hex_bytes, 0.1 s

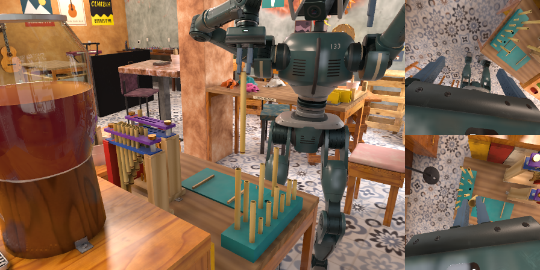R 118 125 898, -10 92 -37, -96 1 27, 16. L 494 3 823, 0 100 0, -96 0 29, 110. Base. Camera 615, -1 34 94, 100 2 0

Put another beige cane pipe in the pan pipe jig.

8589187AF7B27F8882E3B800800800800800800000800800800
